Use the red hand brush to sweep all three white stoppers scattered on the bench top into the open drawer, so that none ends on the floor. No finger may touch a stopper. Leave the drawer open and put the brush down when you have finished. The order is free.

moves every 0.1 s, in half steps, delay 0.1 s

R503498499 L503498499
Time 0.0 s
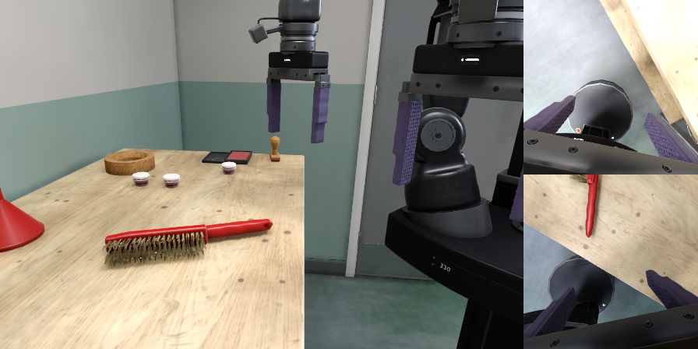C518 R516535413500600500437500578110e596460437 L552535336500600500437500578110e637460338

R503494499 L502494501
R502480501e500482500 L502482501e500482500
R502464501e500464500 L502466501e500464500
R502452501e500456500 L503452499e500456500
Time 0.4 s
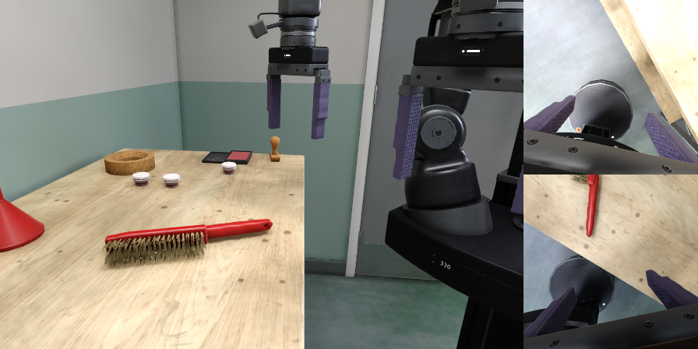C518 R516530413500600500437500578110e597456437 L552530336500600500437500578110e637456338

R503450499e500458500 L503448499e500458500
R501452498e500460500 L502450501e500458500
R503458499e500460500 L502458501e500460500
R502460501e500460500 L502460501e500460500
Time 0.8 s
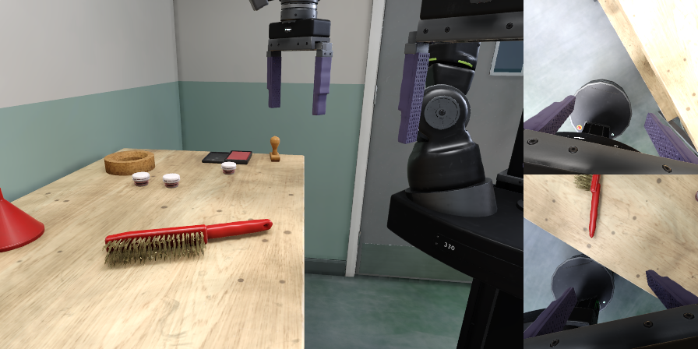C518 R515520413500600500437500578110e597447437 L552520336500600500437500578110e637447338

R502464501e500460500 L503466499e500460500
R503478499e500466500 L503480499e500466500
hold
hold
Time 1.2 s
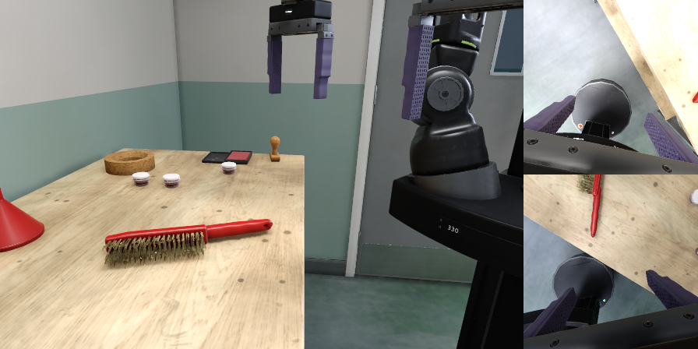C518 R516515413500600500437500578110e596440437 L552515336500600500437500578110e637440338

hold
hold
hold
L500506504503500502500
L495516509509498505460
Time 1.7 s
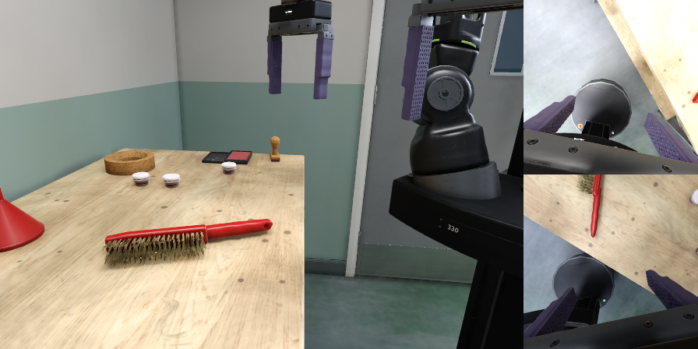C518 R516515413500600500437500578110e596441437 L552516336500600500437500578110e637441338

L492530514517498507460
L488542521524498511460
L485554526529496514500
L482562531534494517460
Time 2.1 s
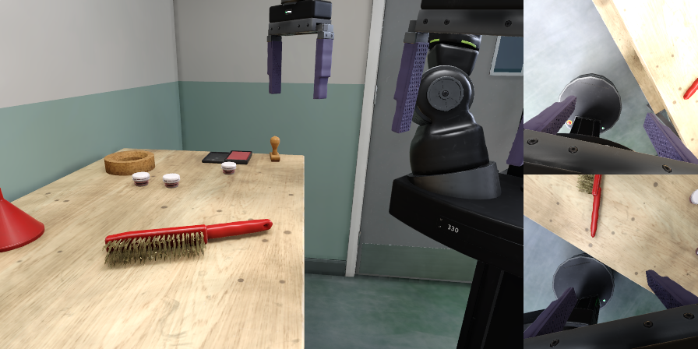C518 R516515413500600500437500578110e596441437 L550522339495599512437488576103e637441336

L481566533536496518460
L481564533536496518460
L481562533536494518464
L482562531536494518500
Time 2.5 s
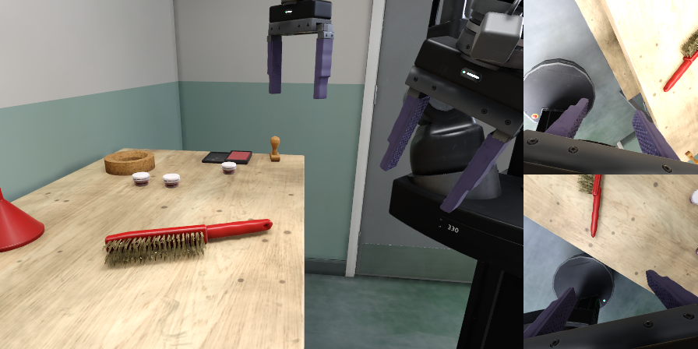C518 R516515413500600500437500578110e596441437 L545538347481590539437458566062e634443331

L481562529536496518500
L481562529534496517500
L480562530534494517500
L480560530536494518500e434542458
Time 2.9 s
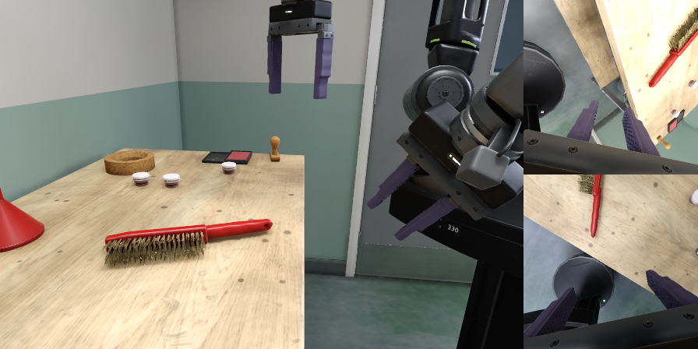C518 R516515413500600500437500578110e596441437 L541552354470574560442436550040e623448324

L483560534535496520500
L482560540532496521500
L485562551527498522500
L487562564520502525500
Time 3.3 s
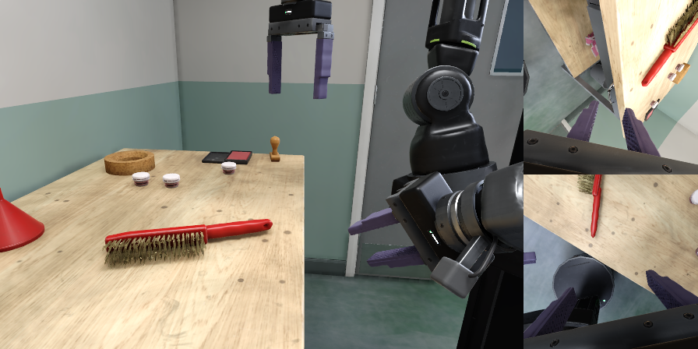C518 R515515413500600500437500578110e596441437 L537564361461555574449420532040e611457316

L488564578516504528500
L488564585514504529500e427598479
L488564585513504530500
L489564588510504531500
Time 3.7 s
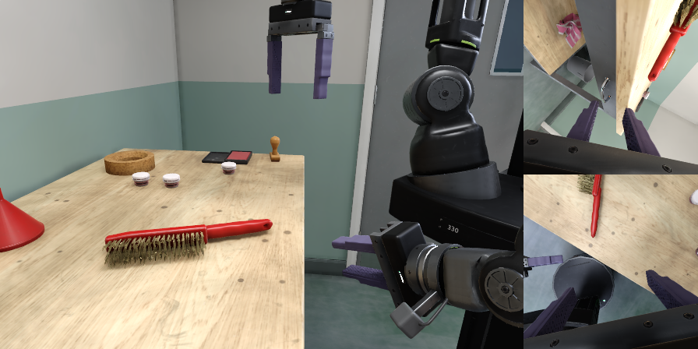C518 R515515413500600500437500578110e596440437 L534581380454534582468407521040e592482309

L489564588511504529500
L490562586513504530500
L487556584513500530500
L484546585515496527500
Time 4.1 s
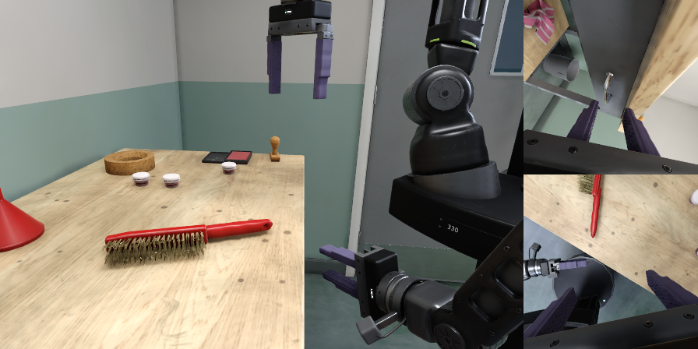C518 R515515413500600500437500578110e596440437 L531595398451516586490401513040e581510312

L483532575515494522500e480608544
L483518562514492520500
L486508545510492515500
L491502527508492509500
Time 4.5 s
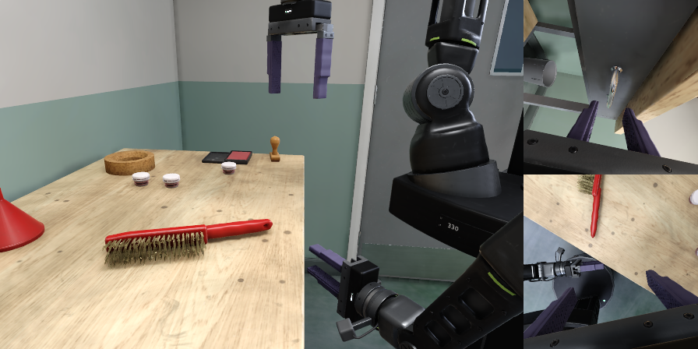C518 R515515413500600500437500578110e596440437 L527601414446498584506400502040e578529319

L496498511
hold
hold
hold
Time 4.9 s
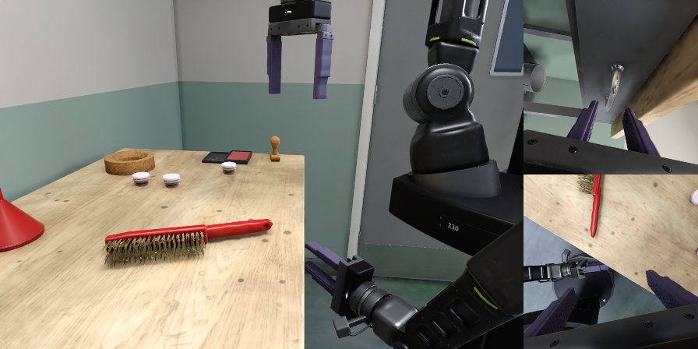C518 R515515413500600500437500578110e596440437 L526601416444494583508400499040e578532320

hold
hold
L503498502
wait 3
L500498504
L494496510500500500495
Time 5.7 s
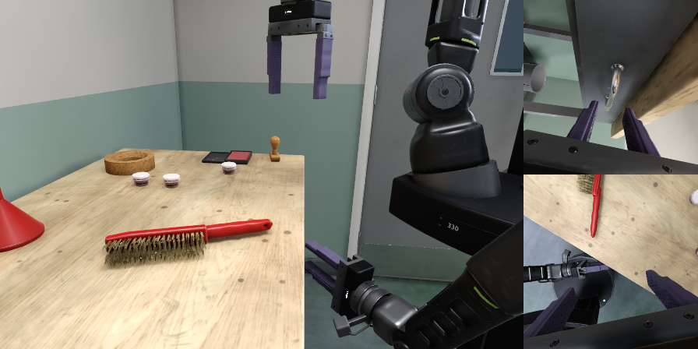C518 R515515413500600500437500578110e596440437 L526601416444494583508400499040e578532320

L487496523
L482496531500500500495
L479496537
L477496536
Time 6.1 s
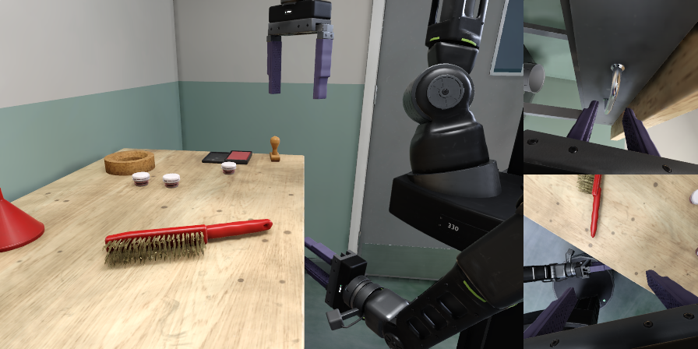C518 R515515413500600500437500578110e596440437 L522601422444494583508400499040e577533325

L480496530
L486498524
L491498516499500502495
L495496509
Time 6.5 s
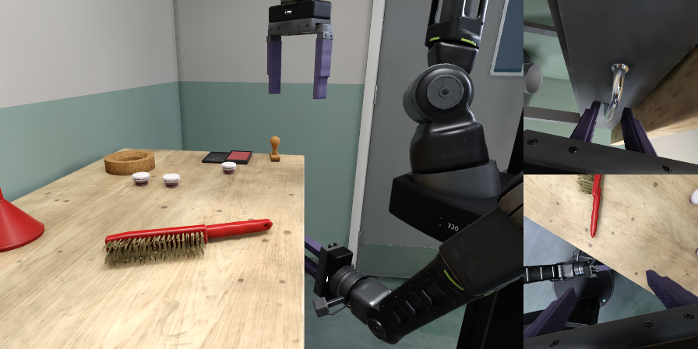C518 R515515413500600500437500578110e596440437 L518601428444494583509400499035e576535329

L500498504500500500495
hold
hold
L503498499500500500495
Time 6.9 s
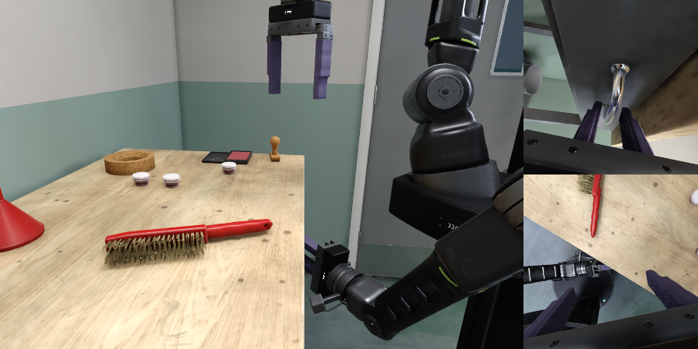C518 R515515413500600500437500578110e596440437 L517600429444494583509400499030e576535329

hold
L503498499500500500495
hold
L503498499500500500495
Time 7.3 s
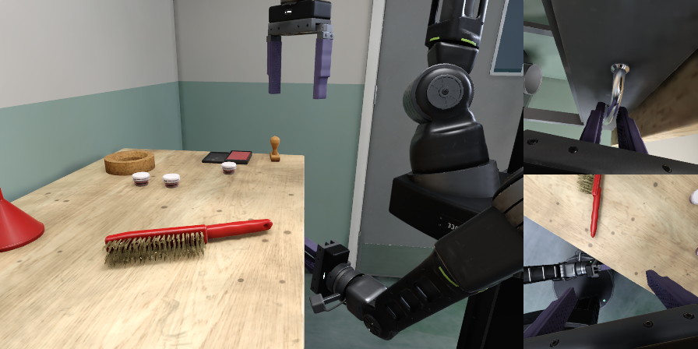C518 R515515413500600500437500578110e596440437 L517600429444495583509400499020e576535329

hold
L503498499500500500495
hold
L503496499501500503497
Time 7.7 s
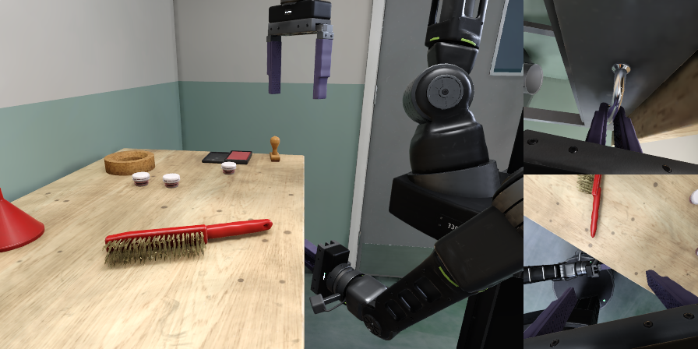C518 R515515413500600500437500578110e596440437 L517601429444495583508400499011e576535329

hold
L503496499499500502497
L503496499498500499497
L503496499498500499497
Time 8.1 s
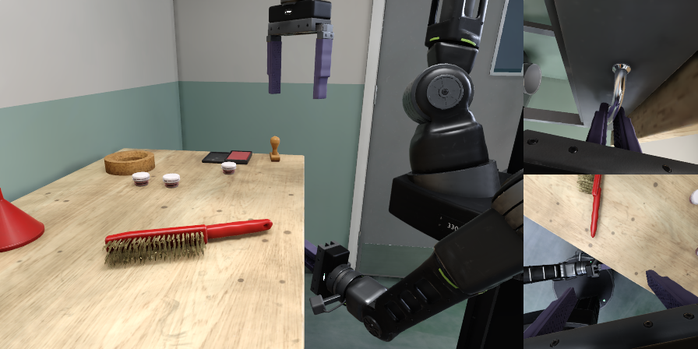C518 R515515413500600500437500578110e596440437 L517601429444494583509400499011e576535329

L503496499499500502504
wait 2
L505496499
L510496499
L520496497
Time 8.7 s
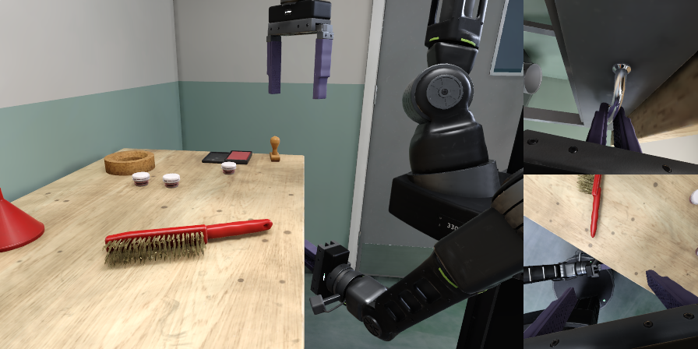C518 R515515413500600500437500578110e596440437 L518601429444494583508400499011e576535329

R504498500 L532496495499502502500
L551496495499506502500
L567496495497512501500
L577496493497518501500e496478491
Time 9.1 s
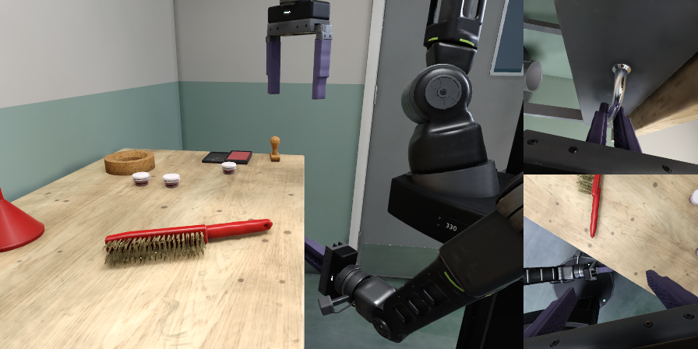C518 R515515413500600500437500578110e597440437 L526601428447495585508400498011e577534326

R503498499 L575496494496520502500
L576496495498522503500
L579496494498522503500
L582496494496522502500
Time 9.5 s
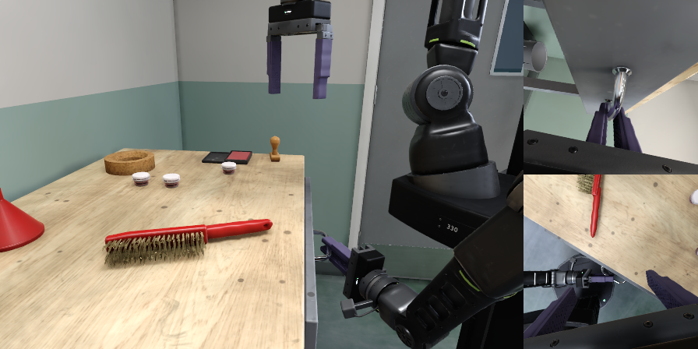C518 R515515413500600500437500578110e596440437 L542601427459495591508400498011e577530324

L579496494496522502500
L574496496497518501500
L566496496497514501500
L555496497498510503500
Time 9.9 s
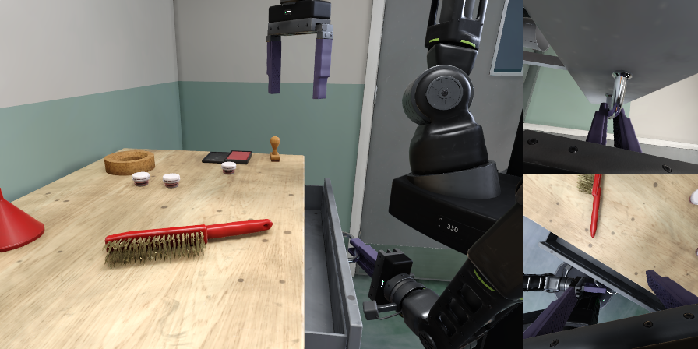C518 R515515413500600500437500578110e596440437 L557601426470496595508400499011e577528322

L542496499e497488501
L526496499499504502500
L516496500
hold
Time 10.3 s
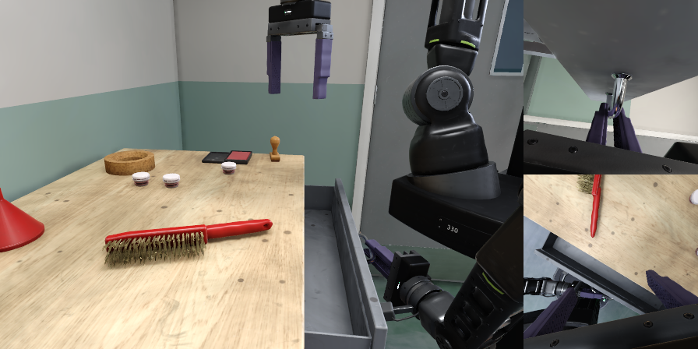C518 R515515413500600500437500578110e596441437 L562601425471496596508400499011e577528322

hold
hold
L503498499500500500500
hold
hold
hold
L503498499500500500524
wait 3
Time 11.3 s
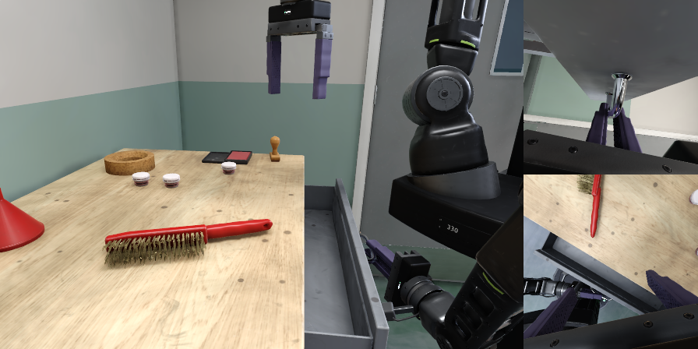C518 R515515413500600500437500578110e596441437 L563601425472496596508400498011e577528322

hold
hold
L500502500
hold
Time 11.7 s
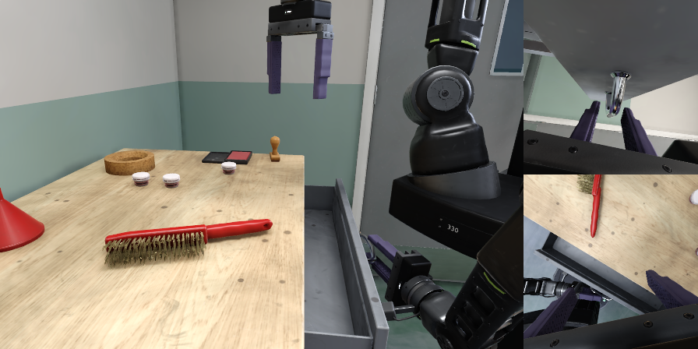C518 R515515413500600500437500578110e596441437 L563601425472496596508400498035e577528322

hold
R500506496499502502500 L504498493
R494516490498504503460 L509496484499502502500e507496479
R485532478497508505460 L512498467e513494466
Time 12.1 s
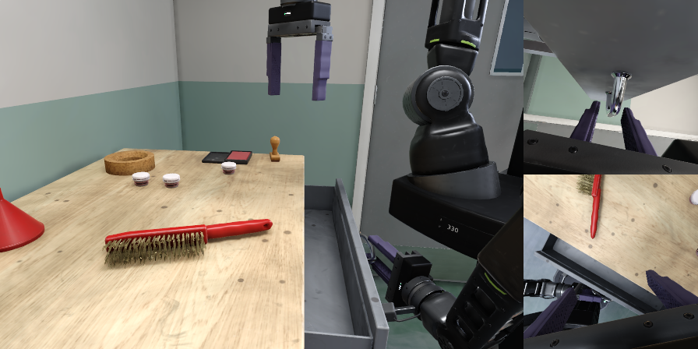C518 R514517412499600499438500579110e596440437 L564601423472496596508400499035e578528320

R473548466495514509460 L514502451497502501540e521494450
R466562458493518512460 L514506434492502502540e522482448
R461572450492520514462 L512508422485504505540
R458576448492520514500 L508510417480508507540
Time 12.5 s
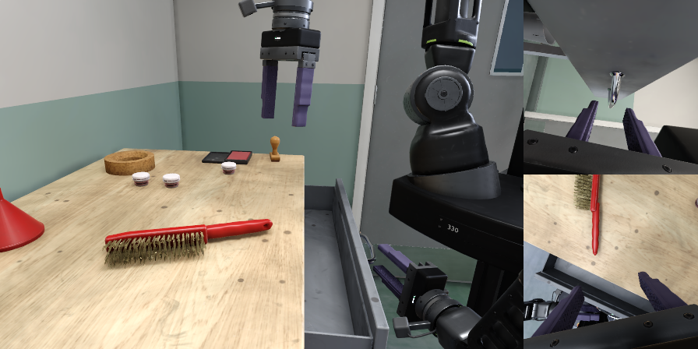C518 R507531403491600496449499586078e588440436 L566602409474502597511401505050e582523310

R457578450493522517500 L500506415476508505540
R459578451493522517500 L496494415475504500540
R461576455492518514500 L494476414478500494540e517404491
R466574462493516512500 L492458413481494489533e525394493
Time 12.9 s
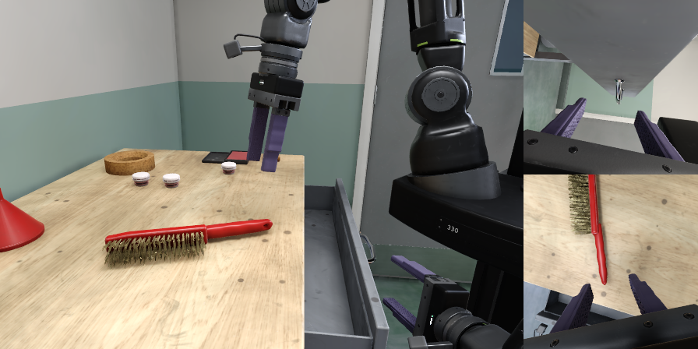C518 R497548393481598494463499593058e573442438 L565601390477520595511403522086e585505306

R473572471494512510500 L492442413485490482500
R482562478495506509500 L492434413489488480500
R491554488 L492434413489486480500
R496538495 L492432413489486480500
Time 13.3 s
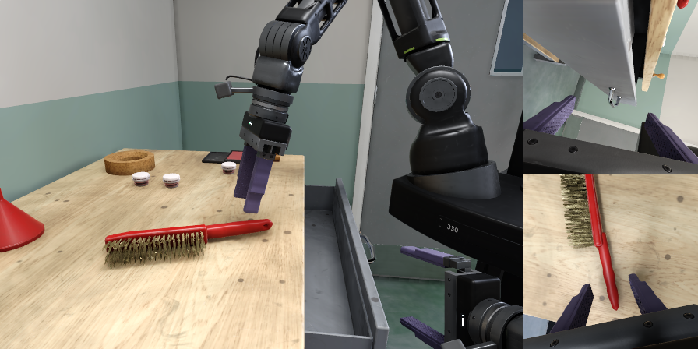C518 R492563388476597492468500595058e557447443 L563587370471534590494406534110e595481305

R499524497 L491432414489488480500
R502512501 L494438421490488481500
R502502501 L496446431493490484500e544444523
L496460450495492488500
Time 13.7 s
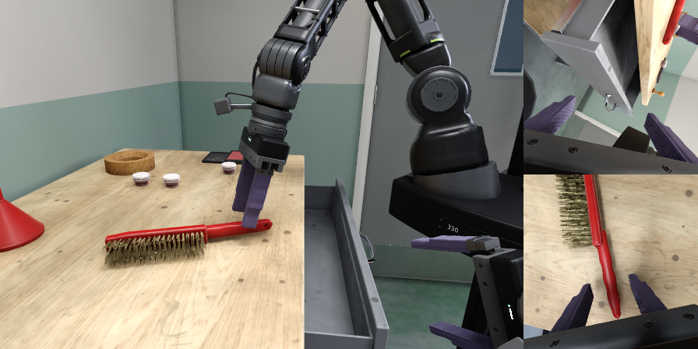C518 R492567388475597492468500595058e553449444 L561574353469545583478411540110e607464309

L496474470497496494500
L497486485498498496500
hold
hold
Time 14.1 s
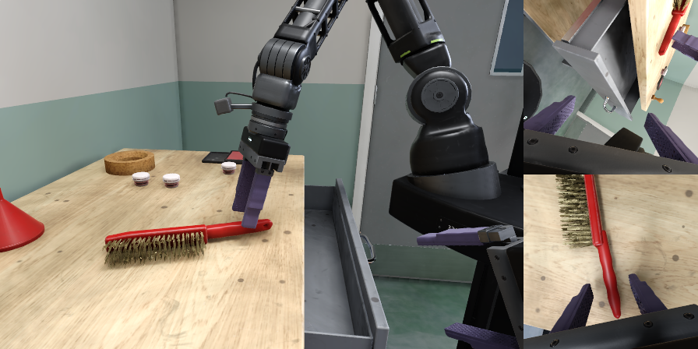C518 R492567388475597492468500595058e553449444 L560571348468548582473413541110e610461311

hold
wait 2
R503496502
hold
hold
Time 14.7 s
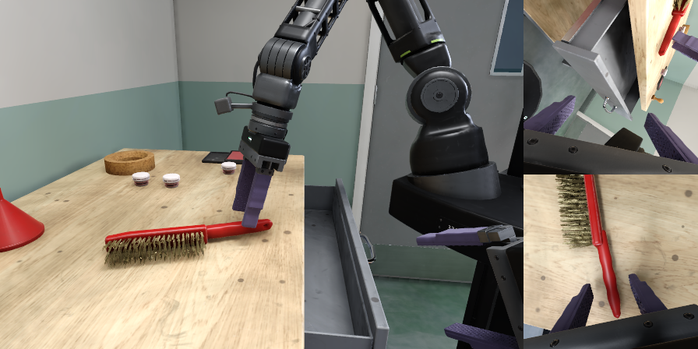C518 R492566388475597492468500595058e554449443 L560571348468548582473413541110e610461311

hold
R502500501
R502504501
R502508501
R502510501
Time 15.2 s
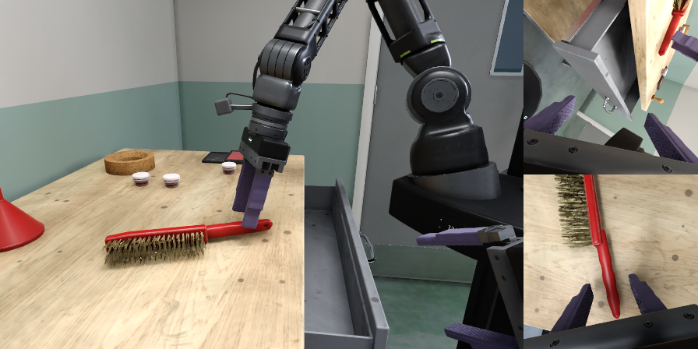C518 R492567388475597492468500595058e554449444 L560571348468548582473413541110e610461311

R503510502500500500486
R503510502
R502510501
R503510499
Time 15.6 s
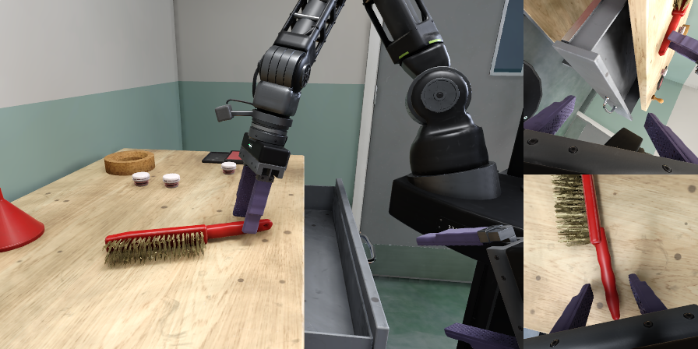C518 R492570388475597492468500595053e551451444 L560571348468548582473413541110e610461311

R503510499
R502508501
R502508501
R502510501
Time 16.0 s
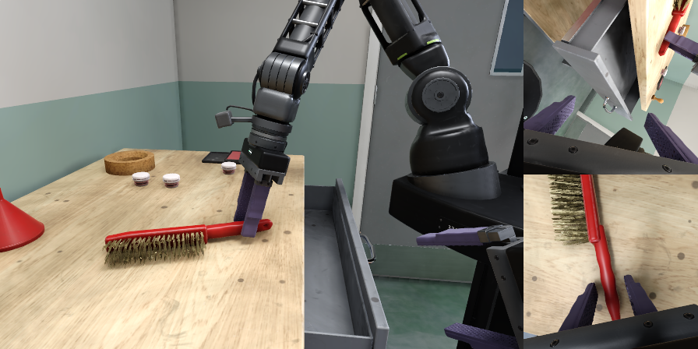C518 R492572388475597492468500595044e549452444 L560571348468548582473413541110e610461311

R502510501
R502510501
R503508499
R503508499
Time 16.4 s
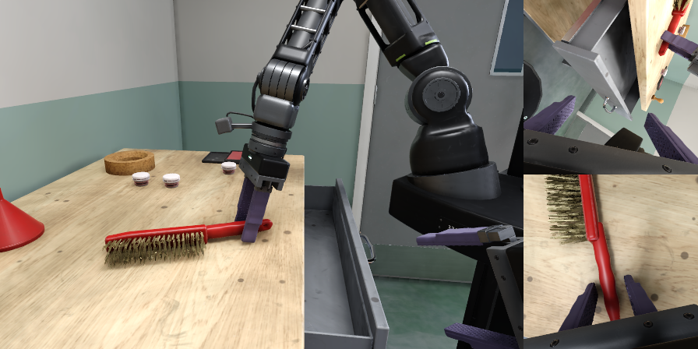C518 R492575388475597492468500595044e547453444 L560571348468548582473413541110e610461311

R502498501
hold
hold
hold
hold
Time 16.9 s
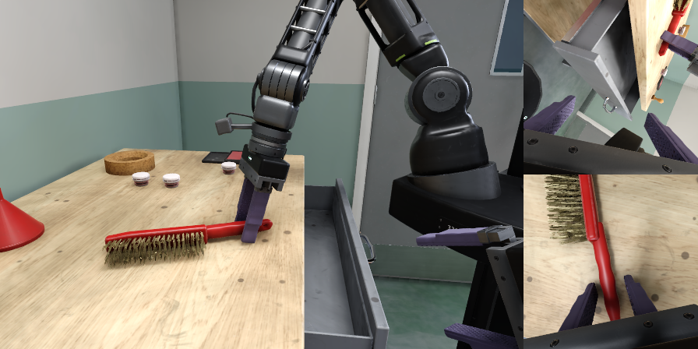C518 R492575388475597492468500595044e547453444 L560571348468548582473413541110e610461311

hold
R502496501
R502494501500500500460
R502494501500500500460
R503496499500500500460
R503498499500500500460
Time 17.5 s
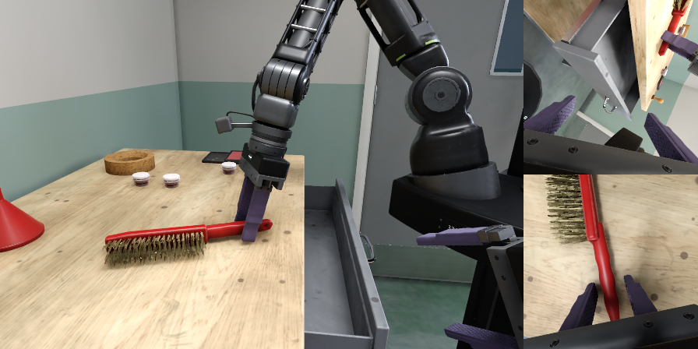C518 R492574388476597492468500595035e548453444 L560571348468548582473413541110e610461311

hold
hold
hold
hold
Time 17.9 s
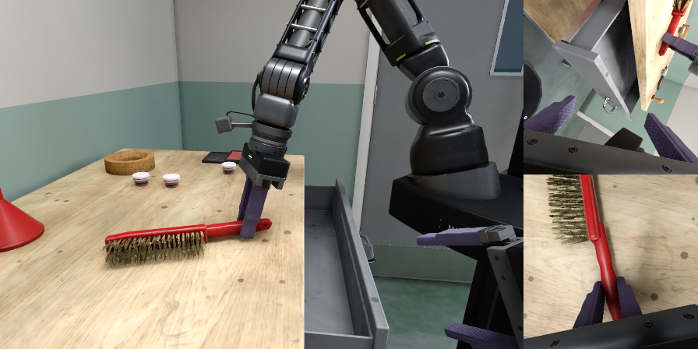C518 R492574388476597492468500595021e548453444 L560571348468548582473413541110e610461311

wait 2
R502488501
R501476503
R496462507501498503500
R492452518501496505500
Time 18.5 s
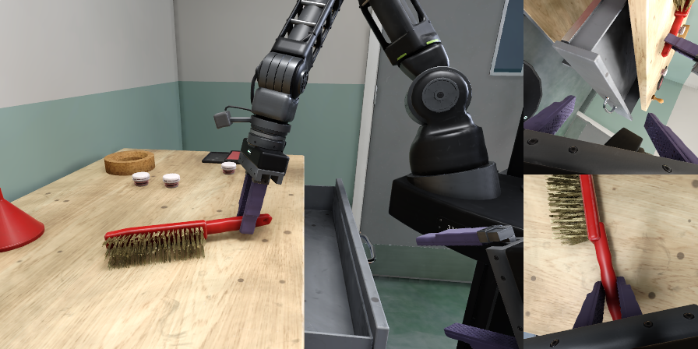C518 R492570389476597493468499595021e551451444 L560571348469548582473413541110e610461311

R482452540507490508500
R473458560510486510500
R465472581515482511500
R459484596518478513500
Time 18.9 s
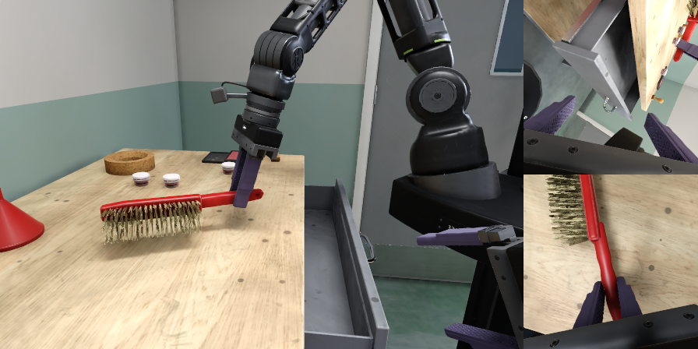C518 R486562402472596497457490590021e561446442 L560571348469548582473413541110e610461311

R459488605517478514500
R462488607517480514500
R467488606517482514500
R470488605516484516500
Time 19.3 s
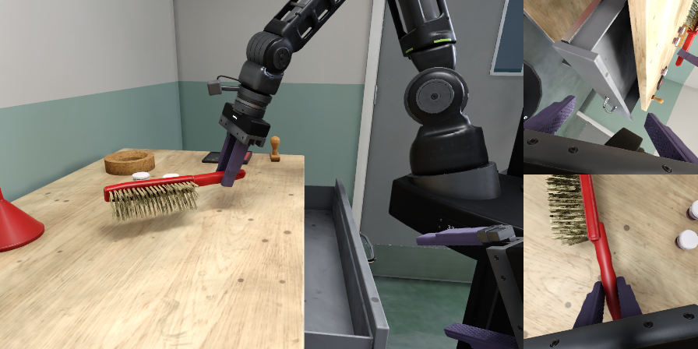C518 R477560425464593504445475579021e566444442 L560571348469548582473413541110e610461311

R474486607516486516500
R479486610515488513500
R485488611515490513500
R491488610514490515500
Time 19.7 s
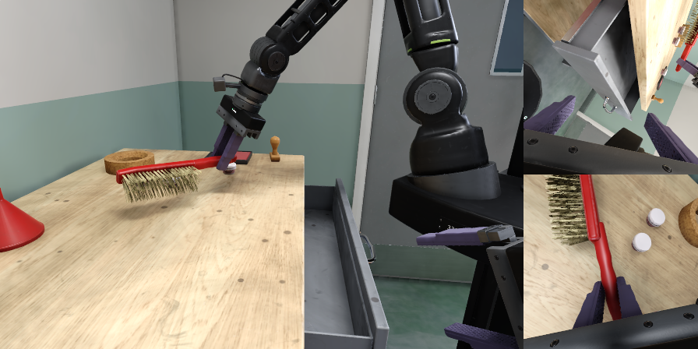C518 R472558449454588510440461569021e568443443 L560571348469548582473413541110e610461311

R495486610514492515500
R499486610516494516500
R506486611517494514500
R511486610517496514500
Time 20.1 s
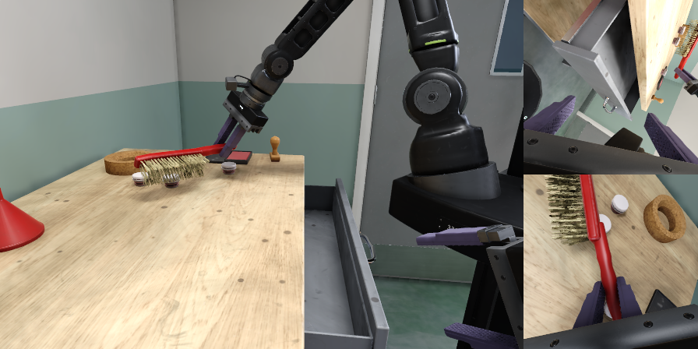C518 R472557473445582518440447560021e570444445 L560571348469548582473413541110e610461311

R513484606516500516500
R520484603516500516500e509506524
R524484603517500514500e506506522
R526484607521502516500e495506513
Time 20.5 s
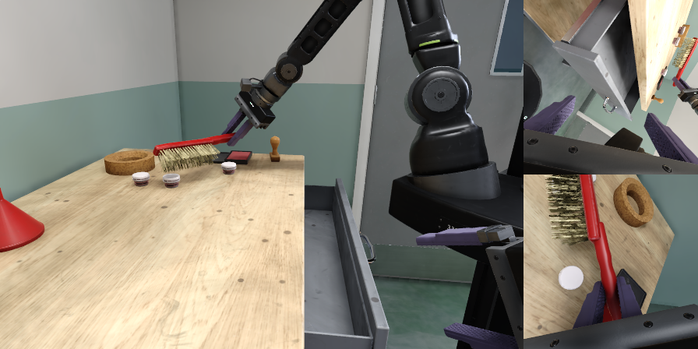C518 R475554496437572527446433551021e571445449 L560571348469548582473413541110e610461311

R530486605520506514500
R527486589518506513500
R522488563515504511500
R514490540509504508500
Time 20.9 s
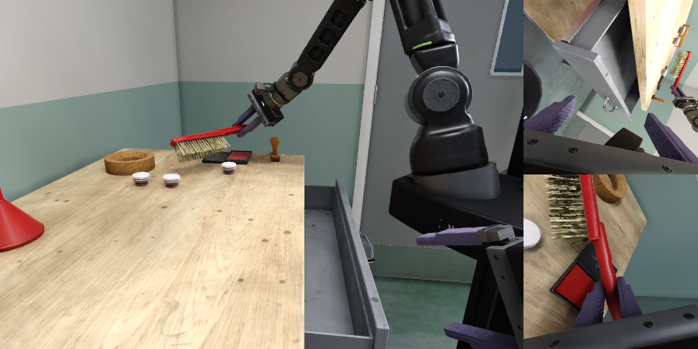C518 R480552515432562539453422542021e568446451 L560571348468548582473413541110e610461311

R508492518
R504496505
R504496500498500503500
hold
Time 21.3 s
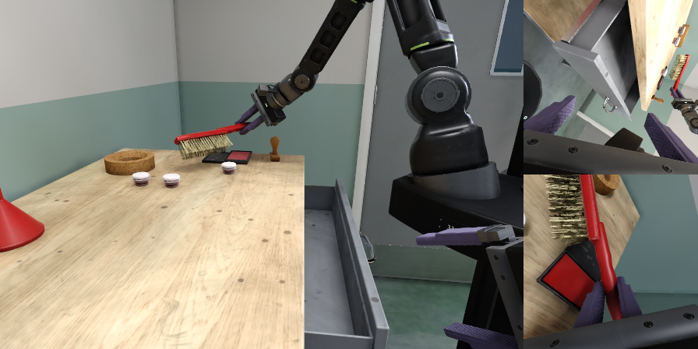C518 R481551518431560541455421541021e567446451 L560571348469548582473413541110e610461311

hold
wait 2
R502496497
R501496494
hold
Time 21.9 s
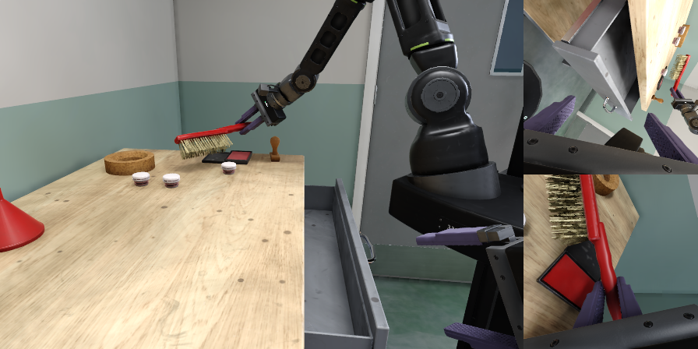C518 R481551518431560541455421541021e568446451 L560571348469548582473413541110e610461311

R502498497498500503500
hold
hold
R503502499
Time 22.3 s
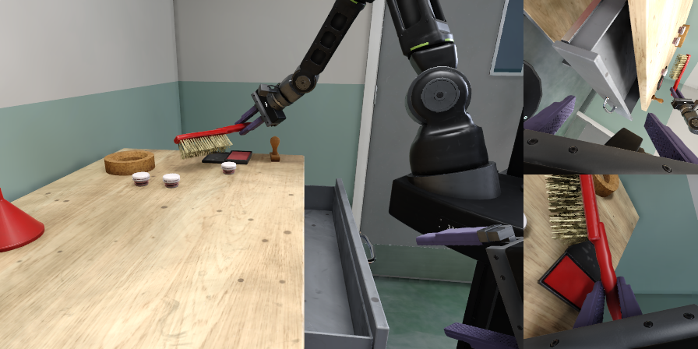C518 R481551517431560540455421541021e567446451 L560571348469548582473413541110e610461311

R503510499
R504522498
R505534496
R508536491
